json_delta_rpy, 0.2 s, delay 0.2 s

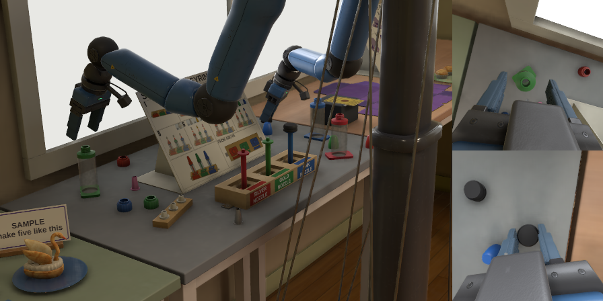R 558 -434 897, 41 13 -90, 29 -96 -1, 36. L 621 289 1033, 41 5 -91, 12 -99 0, 69. Base. Camera -728 1406 1554, 59 -74 -33, -79 -61 -3

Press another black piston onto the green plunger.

{"right": {"position": {"x": -26.4, "y": 38.2, "z": 26.9}, "rotation": {"roll": -0.7, "pitch": 1.0, "yaw": 6.3}, "grip": 0.00}}
